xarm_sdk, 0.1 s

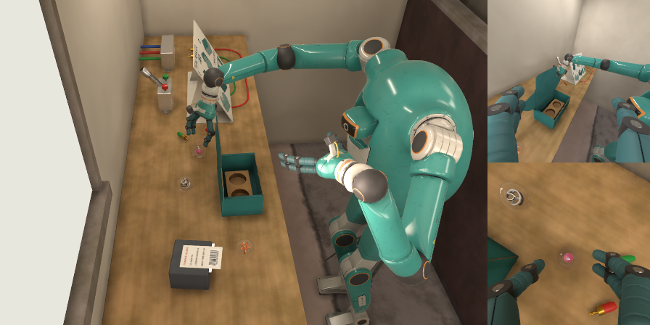R 650 -218 85, 27 19 -94, 57 -82 0, 71, tips 0 -45 145, 12 43 147, -12 44 147. L 373 249 400, 35 -89 -28, -90 -40 15, 126, tips 0 75 145, 12 -74 147, -12 -74 147. Base. Camera 642 1108 1129, -9 -74 -66, -99 10 2
right.set_servo_cartesian([649.8, -217.6, 84.7, 179.9, -19.2, 35.0])
right.set_gripper_position(481)
right.move_thumb(0.0, -45.0, 145.4)
right.move_index(11.5, 43.3, 146.7)
right.move_middle(-11.5, 43.7, 146.6)
left.set_servo_cartesian([372.7, 248.9, 400.0, 151.0, -71.6, -38.1])
left.set_gripper_position(850)
left.move_thumb(0.0, 75.1, 145.4)
left.move_index(11.5, -74.1, 146.5)
left.move_middle(-11.5, -74.1, 146.5)
base.move(0.0, 0.0, 0.0)

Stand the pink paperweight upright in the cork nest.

right.set_servo_cartesian([649.2, -216.7, 70.7, 179.9, -19.2, 35.0])
right.set_gripper_position(484)
right.move_thumb(0.0, -45.3, 145.4)
right.move_index(11.5, 43.7, 146.7)
right.move_middle(-11.5, 44.1, 146.6)
left.set_servo_cartesian([372.7, 249.0, 399.9, 151.0, -71.6, -38.1])
base.move(0.2, -0.1, 0.0)
